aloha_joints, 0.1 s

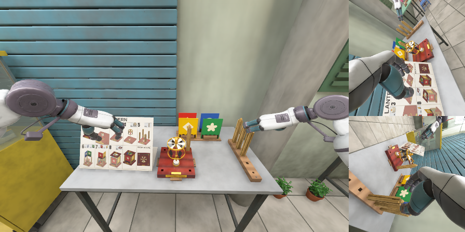R joints 57 58 -2 108 91 -73 -81, 730 -413 246, 68 -1 -74, 2 100 0, 52, tips 21 21 153, 33 94 155, 9 94 155. L joints 105 77 -62 125 88 -59 -27, 641 287 272, 37 14 -92, -36 93 0, 50, tips 21 -23 153, 34 -93 155, 9 -94 155. Torso joints 390. Base. Head 0 29. Camera 241 0 587, 88 0 -48, 0 -100 0
[1.830, 1.338, -1.089, 2.190, 1.541, -1.034, -0.478, 0.42, 0.021, -0.023, 0.153, 0.034, -0.093, 0.155, 0.009, -0.094, 0.155, 0.990, 1.018, -0.034, 1.878, 1.583, -1.282, -1.418, 0.44, 0.021, 0.021, 0.153, 0.033, 0.094, 0.155, 0.009, 0.094, 0.155, 0.390, 0.000, 0.000, 0.000, 0.001, 0.498]

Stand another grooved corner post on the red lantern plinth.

[1.830, 1.338, -1.089, 2.190, 1.541, -1.035, -0.478, 0.43, 0.022, -0.022, 0.154, 0.034, -0.093, 0.155, 0.009, -0.094, 0.155, 0.950, 1.019, -0.019, 1.869, 1.579, -1.265, -1.446, 0.44, 0.021, 0.021, 0.153, 0.033, 0.094, 0.155, 0.009, 0.094, 0.155, 0.390, 0.000, 0.000, 0.000, 0.001, 0.499]
